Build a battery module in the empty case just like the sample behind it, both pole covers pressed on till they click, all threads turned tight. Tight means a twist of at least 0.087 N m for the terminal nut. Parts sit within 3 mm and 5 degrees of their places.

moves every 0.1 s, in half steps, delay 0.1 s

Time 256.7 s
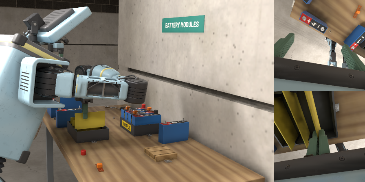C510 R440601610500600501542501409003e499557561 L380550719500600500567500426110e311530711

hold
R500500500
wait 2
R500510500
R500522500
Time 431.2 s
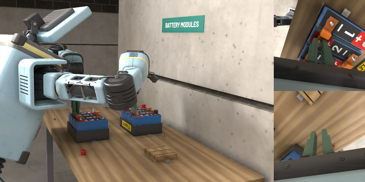C510 R498580564500600500491500400013e488546490 L427600623501600499583500555009e391530690

L500500500499618502500e502512501
L500500500501620503500
L500500500502620501500
L500500500500618500500e501512503
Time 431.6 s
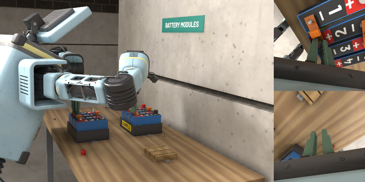C510 R498580564500600500491500400013e488546490 L427600623500600500595500469009e392533691

L500500500499618502500
L500500500500620500500e500506500
L500500500500620500500
L500500500500618500500
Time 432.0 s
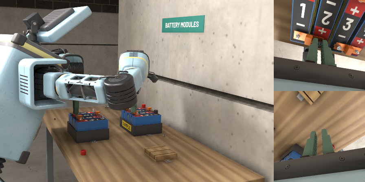C510 R498579564500600500491501400013e488546490 L427600623501600500536499407009e392536691

L500500500501618503500
L500500500502616501500
L500500500500592500500e500500500
L500500500500548500500
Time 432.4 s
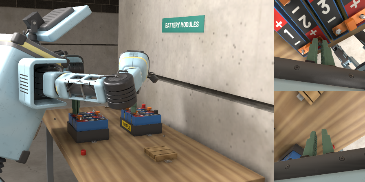C510 R498580564500600500491500400013e488545490 L427600623500600500452500412009e392539692

hold
hold
L500500500500500500510
L500500500500500500505
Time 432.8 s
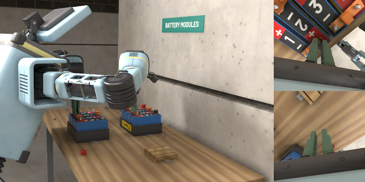C510 R498580564500600500491500400013e488545490 L427600623500600500442500419009e392538692

hold
hold
L500498500
L500488500
L500476500500494500500
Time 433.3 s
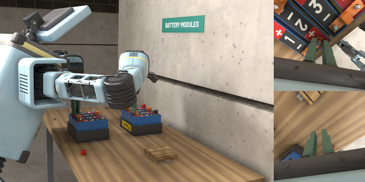C510 R498580564500600500491500400013e488545490 L427599623500600500442500419014e392538692

L500482500500454500500
L499494502500408500500
L500500500500388500500
L500500500500382500500e498482499
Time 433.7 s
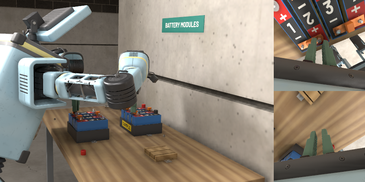C510 R498580564500600500491500400013e488545490 L427596623500600500484500401014e392536692

L500500500500380500500
L500498500501380498500
L500498500501382498500
L500502500500382500500e499484497
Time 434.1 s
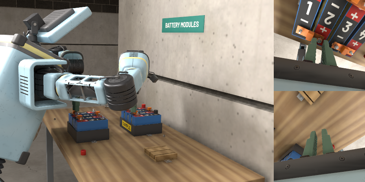C510 R498580564500600500491501400013e488546490 L427596623500600500567500426014e391532691

L500500500500380500500
L500500500499380497500
L500502500499382497500e496478495
L500500500500382500500
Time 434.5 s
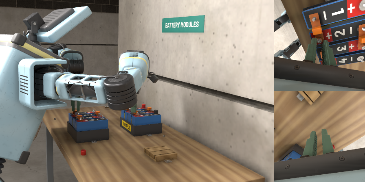C510 R498580564500600500491500400013e488546490 L427597623501600500600499505014e391529691

L501498498500380500500
L501498498500380500500
L500500500500380500500
L500500500501380498500
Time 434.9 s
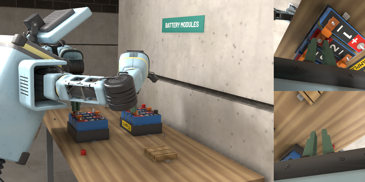C510 R498580564500600500491500400013e488547490 L427596623500600500558500581014e391525689

L500500500501382498500e497470489
L500500500500382500500
L500500500498380499500
L500502500500382500500
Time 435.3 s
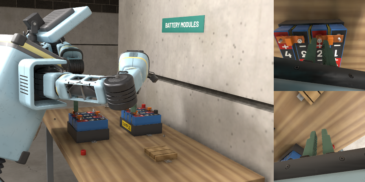C510 R498580564500600500491500400013e488546490 L427596623500600500472501596014e390519687

L500500500501382498500e496470488
L500500500501382498500
L498500499500382500500
L500500500500386500500e496466479
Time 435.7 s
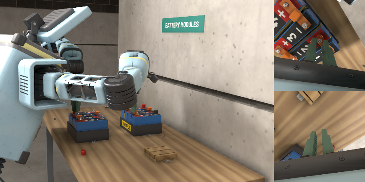C510 R498580564500600500491500400013e488546490 L427597623501600500408501539014e389513685

L500510500500426500500
L500522500500472500500
L500520500
hold
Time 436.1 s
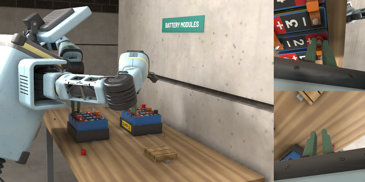C510 R498580564500600500491500400013e488546490 L427599623500600500400500495014e390510682

hold
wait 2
L500500500500500500486
hold
hold
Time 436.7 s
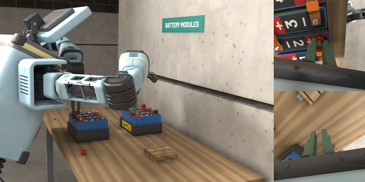C510 R498580564500600500491500400013e488546490 L427600623500600500400500495010e390510682

hold
L500500500500506500500
L500500500500546500500
L500500500500592500500
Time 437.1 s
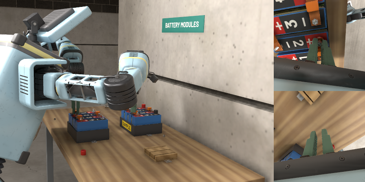C510 R498580564500600500491500400013e488546490 L427600623500600500400500497009e390510682

L500500500500612500500
L500500500500618500500e502528515
L502500501499620502500
L502500501499618502500e501520510
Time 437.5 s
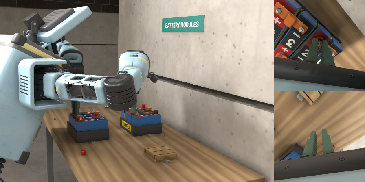C510 R498580564500600500491500400013e488546490 L427600623501600500426501568009e391516685

L502500501500618500500
L502500501500618500500
L503500499500620500500
L501500498500620500500e504522505
